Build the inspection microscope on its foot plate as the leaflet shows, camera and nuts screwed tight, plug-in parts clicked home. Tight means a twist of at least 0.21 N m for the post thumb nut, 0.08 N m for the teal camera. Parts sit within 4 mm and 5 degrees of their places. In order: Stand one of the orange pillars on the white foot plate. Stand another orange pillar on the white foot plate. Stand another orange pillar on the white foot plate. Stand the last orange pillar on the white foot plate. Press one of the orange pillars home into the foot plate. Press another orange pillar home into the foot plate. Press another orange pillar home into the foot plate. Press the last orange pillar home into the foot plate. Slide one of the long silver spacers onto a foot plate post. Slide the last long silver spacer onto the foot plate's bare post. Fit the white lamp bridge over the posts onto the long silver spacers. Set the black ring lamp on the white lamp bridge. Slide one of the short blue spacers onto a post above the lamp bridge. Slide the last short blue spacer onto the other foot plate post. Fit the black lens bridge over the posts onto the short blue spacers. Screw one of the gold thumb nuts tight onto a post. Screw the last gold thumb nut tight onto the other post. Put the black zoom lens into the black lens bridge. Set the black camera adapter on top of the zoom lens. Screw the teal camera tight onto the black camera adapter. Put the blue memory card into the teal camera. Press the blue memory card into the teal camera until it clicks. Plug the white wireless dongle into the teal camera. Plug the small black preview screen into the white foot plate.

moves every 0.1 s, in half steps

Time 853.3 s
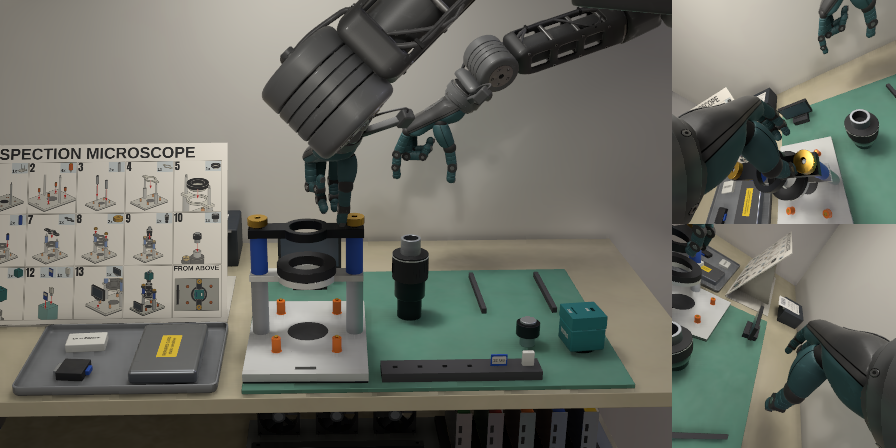C521 R535626651499600500403499526054t515499624i515594625m506543574r490541566e644550666 L497623592500600499535499406045t512486625i524426626m506426625r490459566e495552481

L521498542t501490499
L538500523t504493500
L546500503t505497500
L538502479t503502501
L521502464t502504501
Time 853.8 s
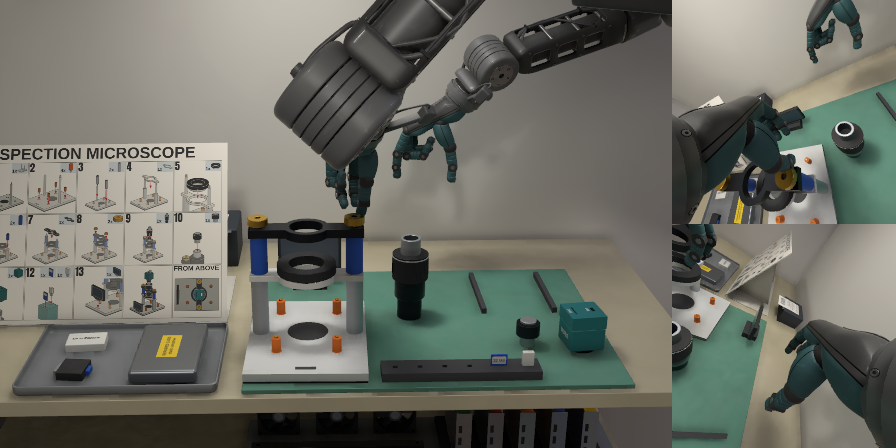C521 R536625652499600500403499526054t515499624i515594625m506543574r490541566e644550666 L505623595500600500534500406032t516472623i524426626m506426625r490459566e497556484

L499502458t501508501
L477502460t499510501
L460502477t496510501
L450500497t492508501
L454498521t491502500e482492520
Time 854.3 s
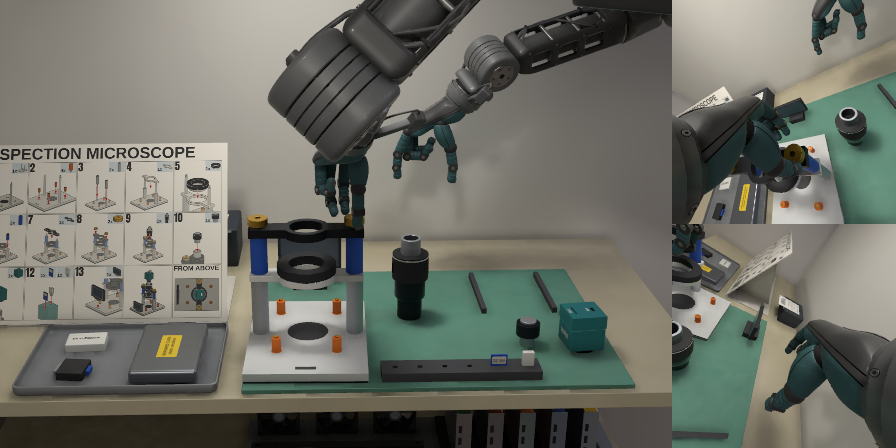C521 R536626651499600500403499526054t515499624i515594625m506543574r490541566e644550667 L499623589501600499535499406049t517489625i524426626m506426625r490459566e496552478

L471498539t492496499
L497498546t496492499
L521498540t500490499
L538498525t504490500
L550500507t507493500
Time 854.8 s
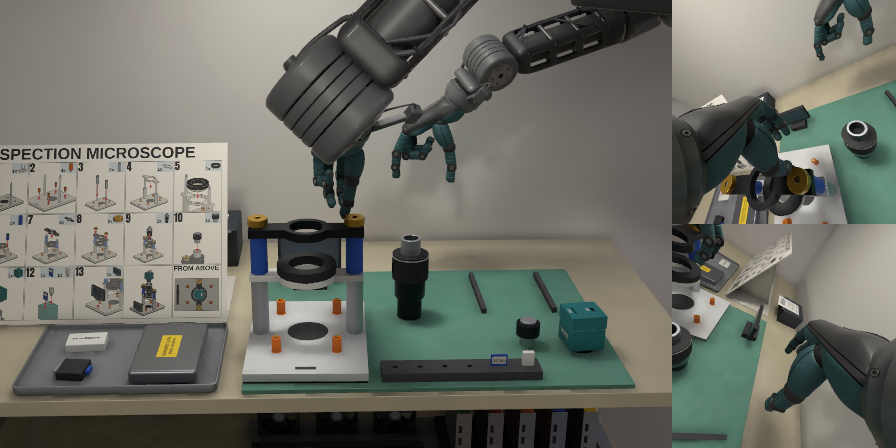C521 R535625652499600500403499526054t515499624i515594625m506543574r490541566e644550666 L500623597500600500534500406038t507479623i524426626m506426625r490459566e496555486

L552502481t509498501
L537502457t508503501
L505500444t504505501
L477498446t500504500
L475498466
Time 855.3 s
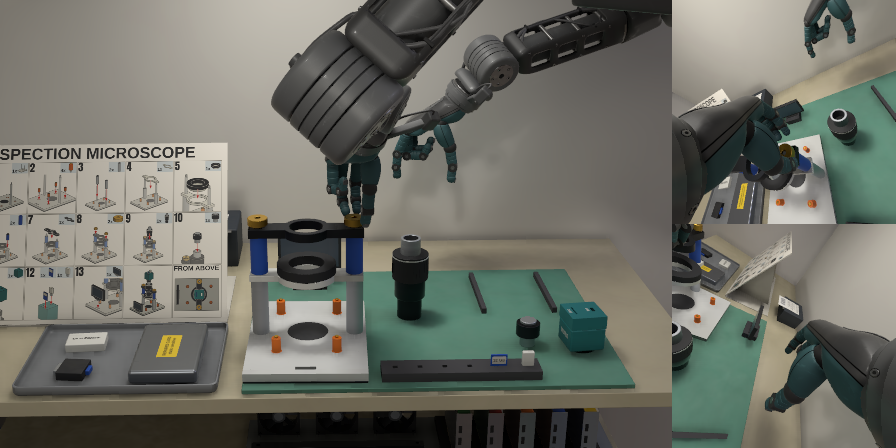C521 R535625652499600500403499526054t515499624i515594625m506543574r490541566e644550667 L504623586500600500534500406039t516480624i524426626m506426625r490459566e497553477

hold
L500500500
hold
hold
hold
L500500500500502500500t500495500i500506499m501504500
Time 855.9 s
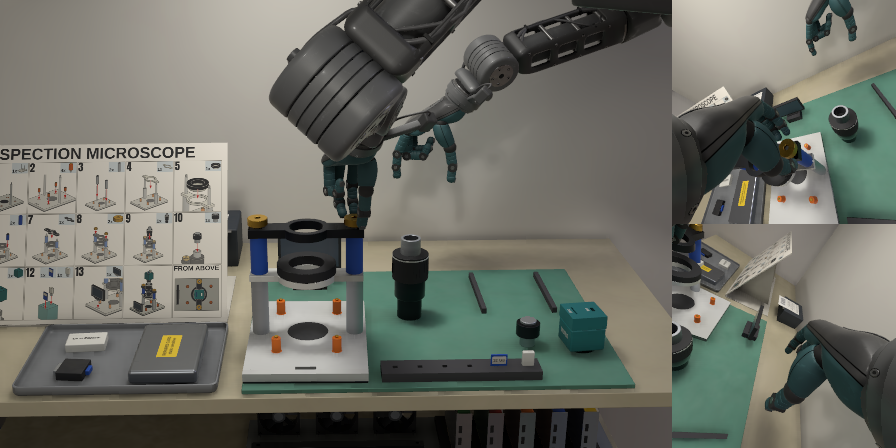C521 R536625652499600500403499526054t515499624i515594625m506543574r490541566e644550667 L504623586501600500534500406040t515481624i524426626m506426625r490459566e497551476

Li500506499
L498502498500502500500i500505500m500504500
L496502498t500496500i500503500m500504500
Li500503500m500504500
Lt499497500i500504500m500504500
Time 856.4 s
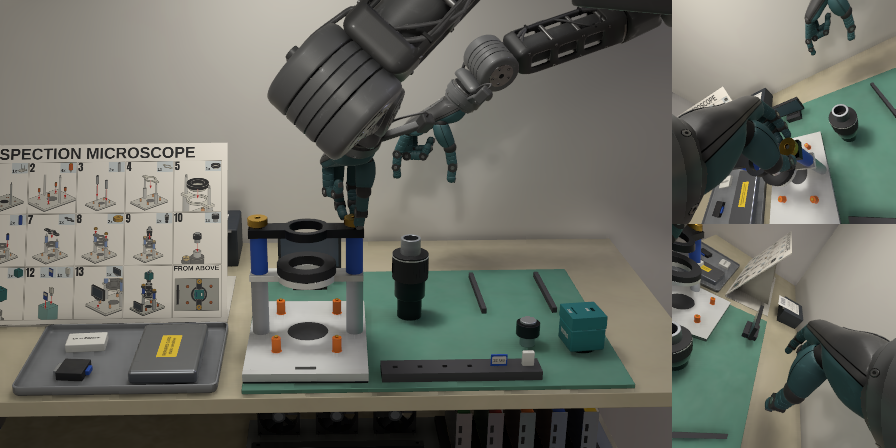C521 R535625652499600500403499526054t515499624i515594625m506543574r490541566e644550667 L503623585500600500533500406027t516475624i524433625m506432625r490459566e497551475

Lt499497500i500504500m500504500
Lt500499500i500499500m500504500
Lt500501500m500504500
L500500500498504500500m500502500
L500500500498520500500t501489497i499506499m500504498r500500499
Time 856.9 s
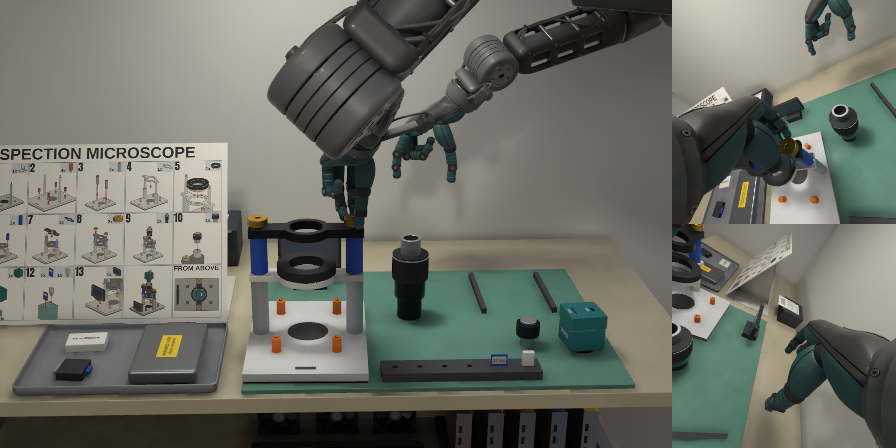C521 R536625652499600500403499526054t515499624i515594625m506543574r490541566e644550667 L503623585500600500532499405025t515475624i524433625m506436625r490459566e496551476

L500502498500538500500t502481495i499510498m499507497r500500497
L500502498500556500500t501485497i499508499m500506498
L500500498500568500500t500485496i499509498m500507497r500500497
L500502498500574498500t501482495i498511497m500509497r500500497
L500502498500574498500t501478492i498513496m499511495e451448541
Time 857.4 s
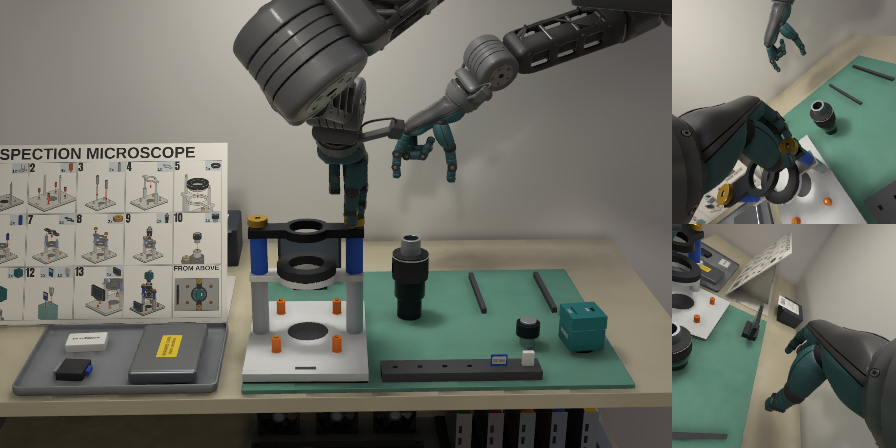C521 R535625652499600500403499526054t515499624i515594625m506543574r490541566e644550666 L503623585500600500491500400021t516471624i524434626m506436625r490459562e488541479

L500502498500572500500t502475491i498515495m499512494r500500497
L498502498500572500500t502473489i498516494m499514493r500499497
L500502498498574500500m500513494
L500500496498576500500i497517494r500499497
L500500496500578500500r500499498
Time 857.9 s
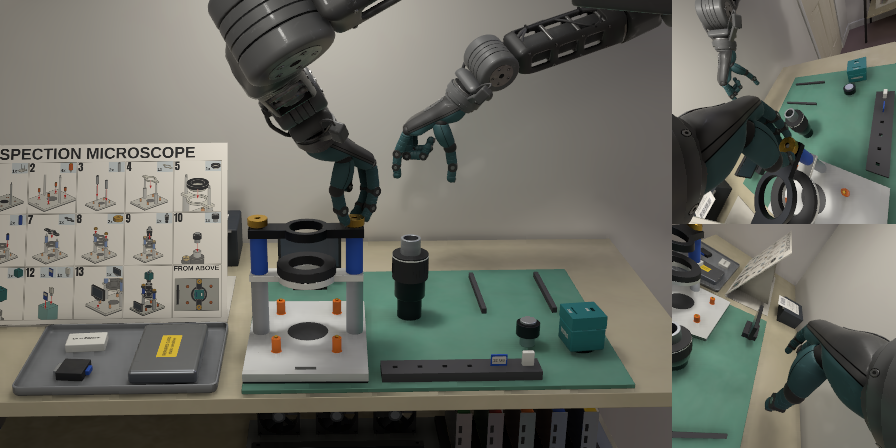C521 R536625652499600500403499526054t515499624i515594625m506543574r490541566e644550666 L502623586499600500429499429019t516470623i524434625m506437625r490458558e481537490

L500500496500578500500
L498500496498578500500
L498500496498578500500e495506568
L498500496498578500500
L496500494498576502500
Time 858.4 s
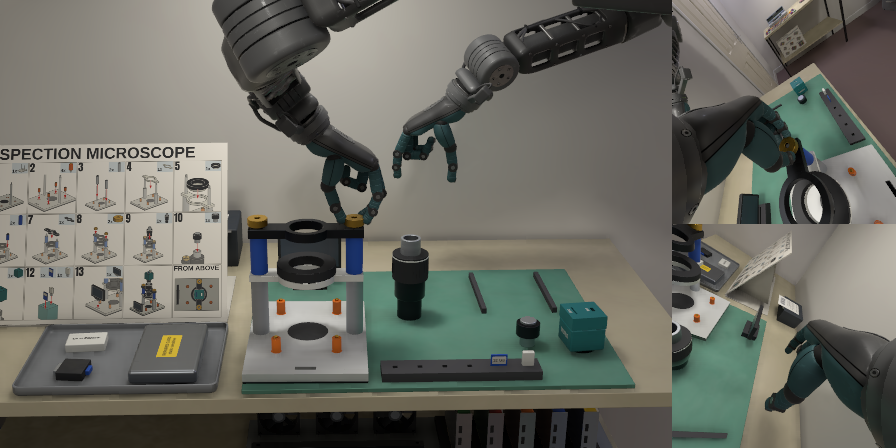C521 R536625652499600500403499526054t515499624i515594625m506543574r490541566e644550667 L502623586500600501401500489019t516470623i523433625m506437625r490458556e480539506

L496500494498562502500t500475490r500499499
L498500498500498500500
hold
hold
hold
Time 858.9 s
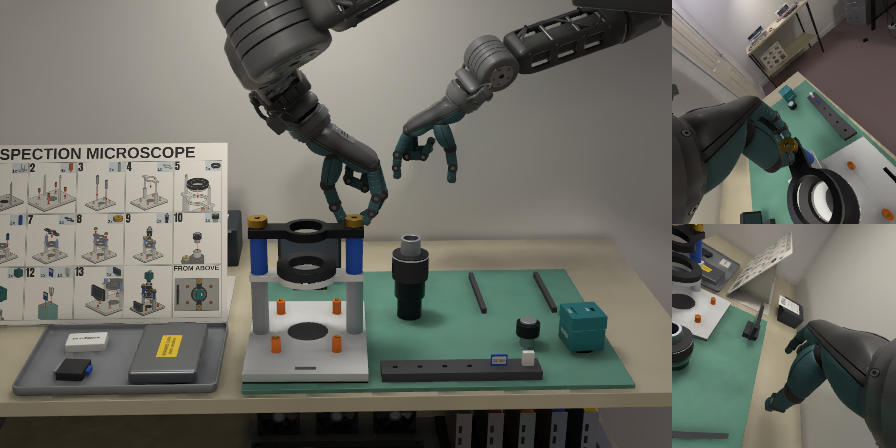C521 R536626652499600500403499526054t515499624i515594625m506543574r490541566e644550667 L502623586501600501400501501019t515469623i523434625m506436625r490457555e481540509

hold
L498500496496506502500
L496500494496514504500
L496500494496522504500
L496500494498528502500e499494526
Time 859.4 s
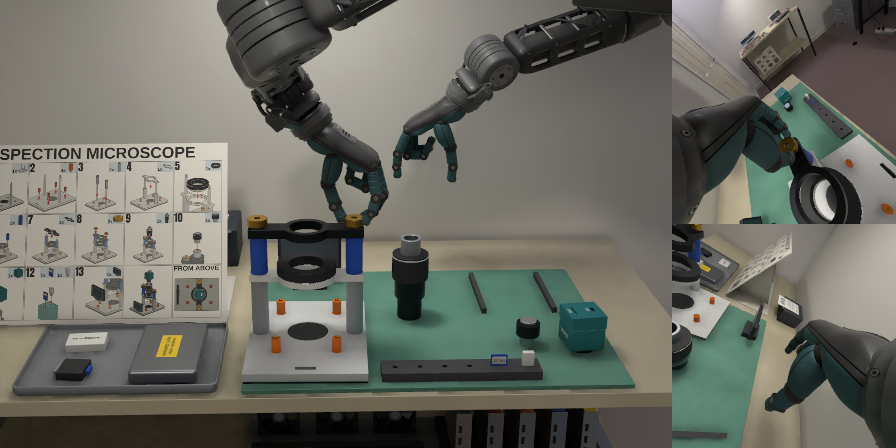C521 R536625652499600500403499526054t515499624i515594625m506543574r490541566e644550667 L502623586499600500400499509019t516470623i523433625m506437625r490457555e481540511

L498500498500494500500
Lt498475490
hold
hold
hold
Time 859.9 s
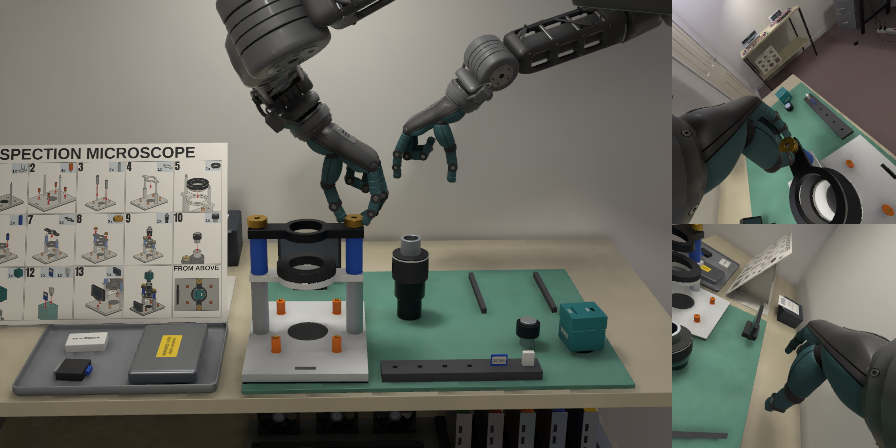C521 R536625652499600500403499526054t515499624i515594625m506543574r490541566e644550666 L502623586500600500400500506019t515470623i523434625m506436625r490457555e480539511

L498500496498508502500
L496500494496516502500
L496500494496526502500
L496500492498530502500
L498500498500494500500
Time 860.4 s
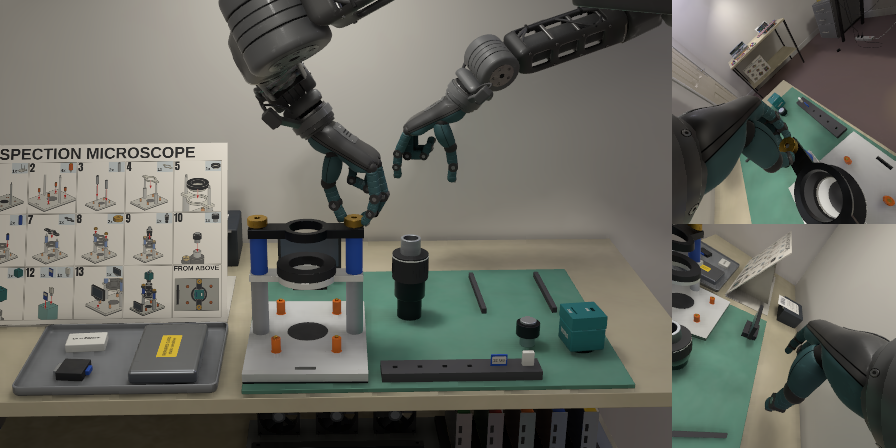C521 R536625652499600500403499526054t515499624i515594625m506543574r490541566e644550666 L503623586500600500402500521019t515470623i523434625m506437625r490457555e481539514

hold
hold
hold
hold
L498500496498508502500
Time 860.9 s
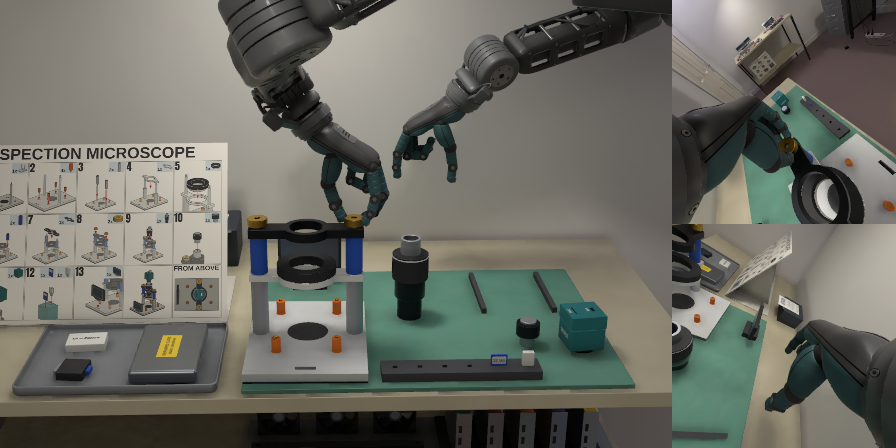C521 R536625652499600500403499526054t515499624i515594625m506543574r490541566e644550666 L502623586500600500401500513019t514470623i523434625m506436625r490457555e481540512

L498500494498516504500
L498500494498524504500
L498500494498528502500
L498500498500498500500
hold
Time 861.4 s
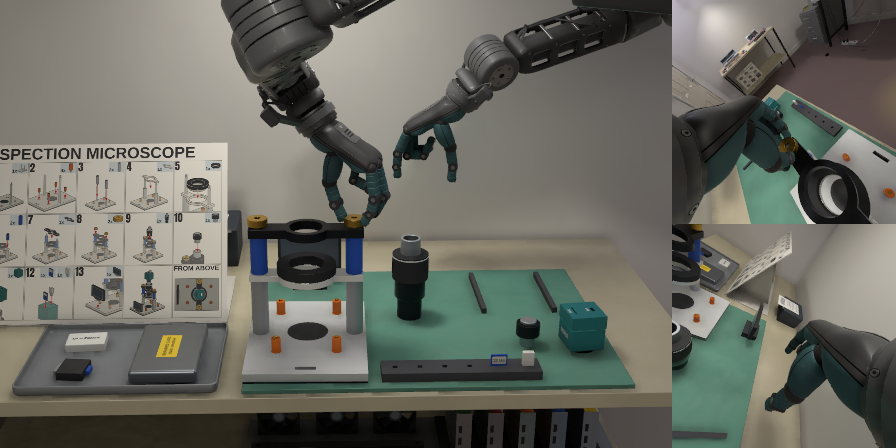C521 R536625652499600500403499526054t515499624i515594625m506543574r490541566e644550666 L503623586499600500403500525019t516470623i523434625m506437625r490457555e481540515

hold
hold
hold
L498500496498508502500
L498500494498514502500
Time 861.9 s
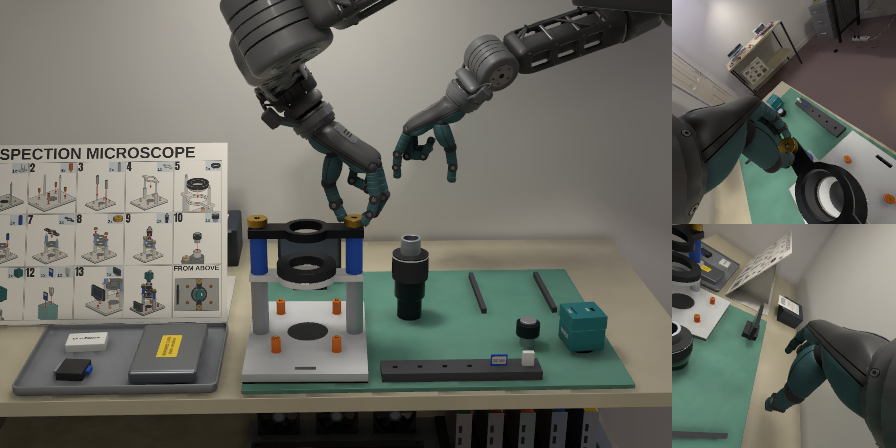C521 R536625652499600500403499526054t515499624i515594625m506543574r490541566e644550666 L503623586500600500402500522019t515470623i523434625m506437625r490457555e481540514

L498500494498522502500
L498500494498526502500
L498500494498526502500
L496500494498522500500
L496500492498514500500
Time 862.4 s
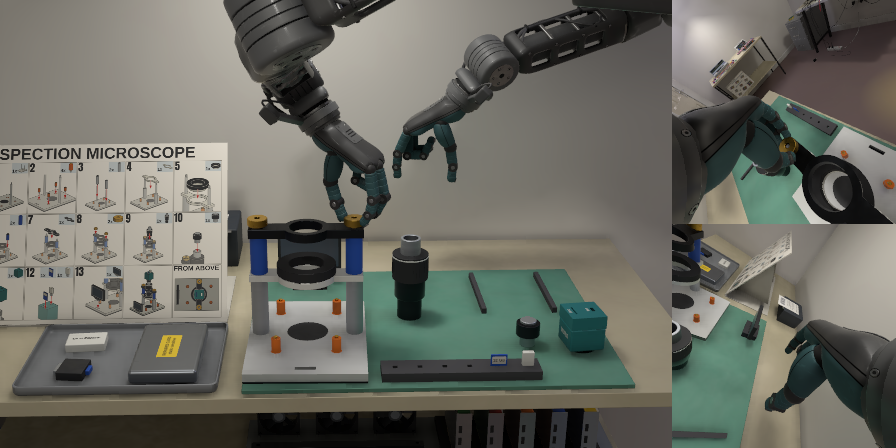C521 R536625652499600500403499526054t515499624i515594625m506543574r490541566e644550666 L503623586499600500408500540019t517470624i523434625m505438625r490457555e482540519

Lt497475491i499518494m500512495
hold
hold
L494500494498496502500t497486496i499509498m501505498
L492500494498490502500t500499500i499500500m500499500
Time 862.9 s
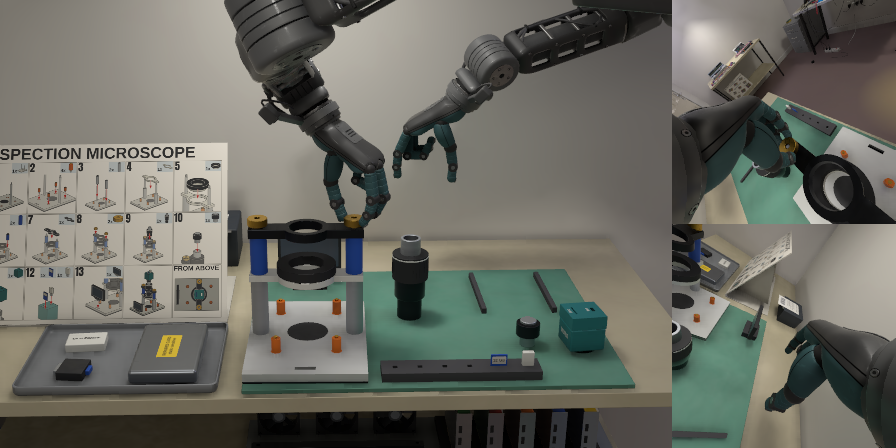C521 R536625652499600500403499526054t515499624i515594625m506543574r490541566e644550666 L503623586500600500409500540020t517471624i524434625m505438625r490457555e482540519

L492500494498488502500t500502500i499498500m500498500
L492500494498488502500t500504500i499496500m500496500e496494490
Lt500510500i500492500m500491500r500501502
Li500491499m501490499r500501505
Lt499506500i500495499m502491499r500501505
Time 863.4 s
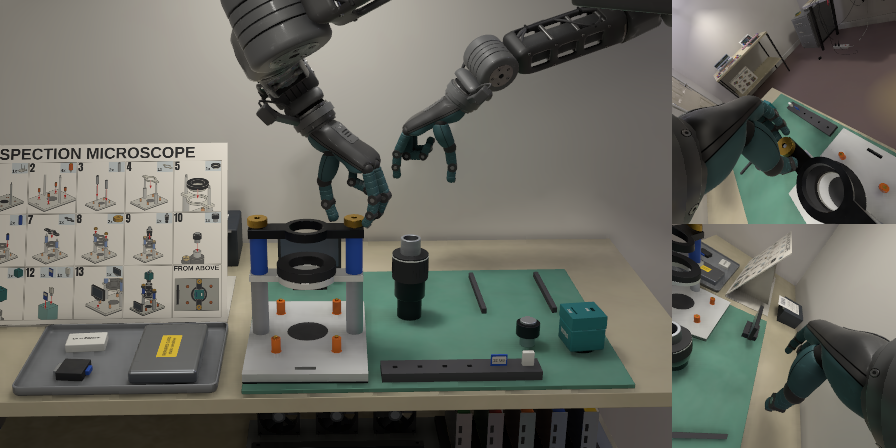C521 R535626652499600500403499526054t515499624i515594625m506543574r490541566e644550666 L501623585499600499406499533040t516480624i523424625m505426625r490458559e481539517

L502500498500500500500i500501500m502495500r500501505
L502500500m501500500r500501505
Lr500501505
Lm499503500r500501504
Lr500501502
hold
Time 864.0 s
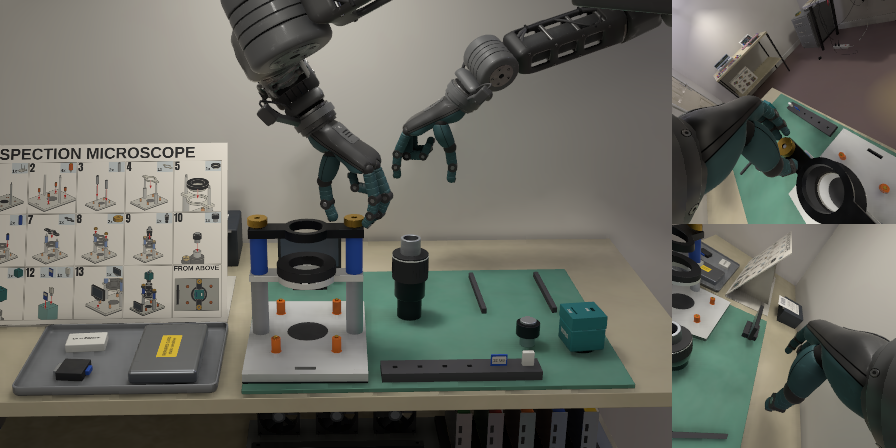C521 R536625652499600500403499526054t515499624i515594625m506543574r490541566e644550666 L502623585499600499406499533040t515481624i523426625m506425625r490459566e481539517

hold
Lt500496500i500505500m500504500
L500500500500502500500
L504500502i500505500m500504500
L508498502t500497500i500505500m500504500
Lt499497500i500505500m500504500
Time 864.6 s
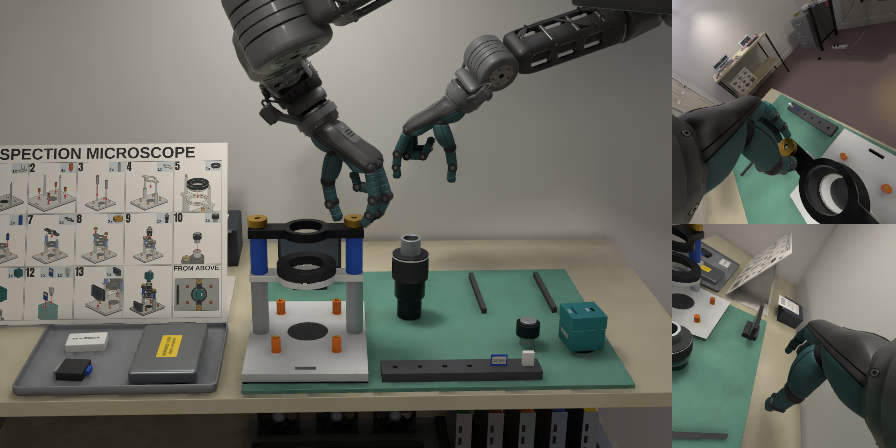C521 R536625652499600500403499526054t515499624i515594625m506543574r490541566e644550666 L503622586499600499406499534030t516477624i524433626m506431625r490460566e481539517

Lt499497501i500506500m500504501
Lt500497501i500503500m500504501
Lt500496500i500500499m500505500
Lt500494499m500506499
Lt500493498i499506498m500503498
Lt502483495i499512497m500508496r500500497
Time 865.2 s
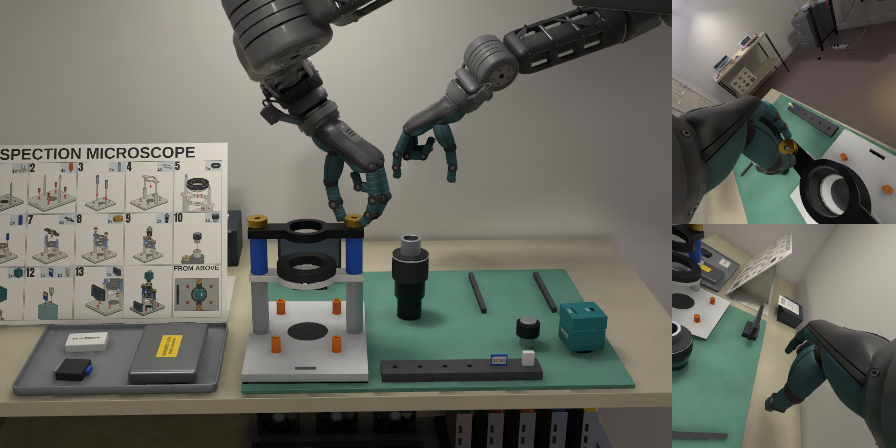C521 R536626652499600500403499526054t515499624i515594625m506543574r490541566e644550666 L503623585499600499406499534023t515473624i524435625m506435626r490460566e481539517

L500500500t502477493i498514497m500511495
Lr500500497
Lr500500497
Lt503477493i498513496r500500497
Lt503477492m500511496
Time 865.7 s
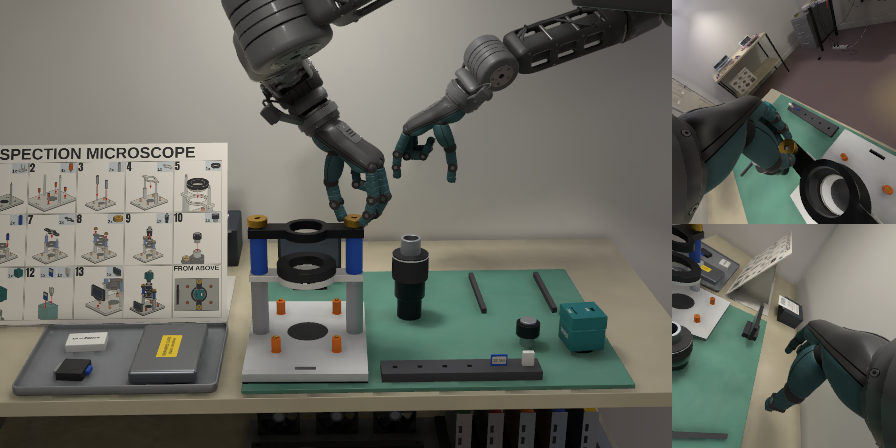C521 R536625652499600500403499526054t515499624i515594625m506543574r490541566e644550666 L503623585499600499406499534021t515472624i524436626m506436625r490460561e481539517

Lt503476492r500499497
L500500500500502500500t503475491i498514495
L500500500500508500500m499512495r500499497
L500500500500516500500t503474491
L500500500500524500500i497514495r500499498
